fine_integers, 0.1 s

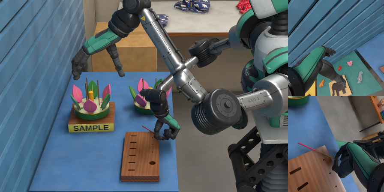R 383 -150 826, 26 18 -95, -80 -50 -31, 0, tips 17 37 105, 19 52 108, 7 44 69, -9 40 61, -21 40 55. L 556 246 1306, 1 0 -100, -100 0 -1, 96, tips 15 12 123, 21 -106 124, 4 -106 125, -13 -107 122, -28 -104 102. Base. Camera 396 1381 1831, 3 -88 -47, -100 -3 -1
38273,-14957,82556,-24947,13775,-2083,0,1721,3658,10538,1908,5193,10776,655,4386,6883,-942,3994,6086,-2073,3966,5471,55590,24623,130598,-22182,22191,-78,9600,1510,1202,12308,2106,-10566,12423,401,-10620,12530,-1251,-10691,12154,-2811,-10438,10222,0,0,0

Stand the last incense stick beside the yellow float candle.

38289,-14955,84923,-24951,13788,-2072,0,1812,3783,10499,1935,4990,10682,655,4386,6583,-1042,4094,5885,-2017,3988,5406,55567,24623,130604,-22180,22191,-81,9600,1510,1202,12308,2106,-10566,12423,401,-10620,12530,-1251,-10691,12154,-2811,-10438,10221,1,6,-1
